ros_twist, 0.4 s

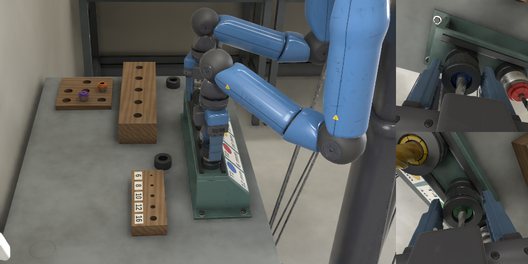R 345 -192 158, 0 0 -100, 97 -25 0, 56. L 310 60 160, 0 0 -100, 28 -96 0, 56. Base. Camera 322 1204 947, 2 -84 -54, -100 -4 4

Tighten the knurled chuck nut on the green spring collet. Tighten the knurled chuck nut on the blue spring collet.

right_twist: {linear: {x: 0.001, y: 0.000, z: 0.001}, angular: {x: 0.00, y: 0.00, z: 0.09}}
right_gripper: {position: 0.039}
left_twist: {linear: {x: 0.000, y: 0.000, z: 0.000}, angular: {x: 0.00, y: 0.00, z: 0.08}}
left_gripper: {position: 0.039}
cmd_vel: {linear: {x: 0.000, y: 0.000}, angular: {z: 0.000}}
